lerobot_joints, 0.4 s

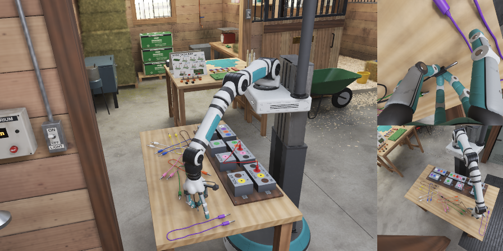R joints -50 83 46 0 52 40, 506 538 29, 0 -1 -100, 98 18 0, 9, tips 0 -13 146, 89 -29 145, 7 10 146, -7 10 146, -89 -29 145. Torso joints 882. Base. Camera 520 1548 891, 0 -91 -42, -100 3 -5
{"j1.pos": -50.3, "j2.pos": 82.6, "j3.pos": 45.7, "j4.pos": -0.1, "j5.pos": 51.7, "j6.pos": 40.2, "grip.pos": 6, "thumb_x.pos": 0.0, "thumb_y.pos": -13.4, "thumb_z.pos": 146.0, "index_x.pos": 89.2, "index_y.pos": -29.3, "index_z.pos": 145.2, "middle_x.pos": 7.1, "middle_y.pos": 9.9, "middle_z.pos": 145.7, "ring_x.pos": -6.6, "ring_y.pos": 9.7, "ring_z.pos": 145.8, "little_x.pos": -89.1, "little_y.pos": -28.9, "little_z.pos": 145.0, "t1.pos": 881.6, "forward.pos": 0.0, "left.pos": 0.0, "turn_left.pos": 0.0}

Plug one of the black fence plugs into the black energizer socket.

{"j1.pos": -50.3, "j2.pos": 85.9, "j3.pos": 42.6, "j4.pos": -0.1, "j5.pos": 51.2, "j6.pos": 40.1, "grip.pos": 12, "thumb_x.pos": 0.0, "thumb_y.pos": 18.9, "thumb_z.pos": 120.1, "index_x.pos": 89.8, "index_y.pos": -29.1, "index_z.pos": 145.0, "middle_x.pos": -1.1, "middle_y.pos": -17.0, "middle_z.pos": 125.7, "ring_x.pos": 0.4, "ring_y.pos": -17.3, "ring_z.pos": 126.8, "little_x.pos": -89.5, "little_y.pos": -28.9, "little_z.pos": 145.0, "t1.pos": 881.7, "forward.pos": 0.1, "left.pos": 0.0, "turn_left.pos": 0.0}
